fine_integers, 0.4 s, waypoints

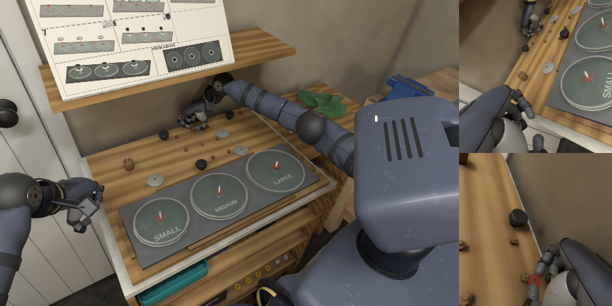R 754 -59 16, 0 0 -100, 73 69 0, 7, tips 18 30 107, 18 62 108, 6 44 70, -10 40 62, -21 39 56. L 471 333 121, 0 0 -100, -75 66 0, 14, tips 17 -27 106, 17 -68 108, 7 -43 74, -10 -40 66, -21 -39 60. Base. Camera 11 306 671, 59 -43 -68, -54 -84 5
75414,-5910,1643,12426,28844,-25,706,1769,3045,10666,1792,6151,10762,644,4351,7018,-981,3976,6236,-2083,3904,5625,47097,33324,12057,12990,-28601,2,1394,1742,-2651,10625,1725,-6763,10770,653,-4326,7386,-957,-3993,6580,-2090,-3940,5967,0,0,0

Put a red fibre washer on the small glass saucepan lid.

73103,-3992,4185,12436,28839,-21,0,1796,3614,10388,1896,5514,10478,644,4352,6613,-976,3979,5835,-2066,3956,5324,47088,33313,12084,12989,-28605,3,1436,1728,-2663,10653,1677,-6767,10759,650,-4346,7365,-962,-4049,6498,-2158,-3919,5897,-3,-1,-3
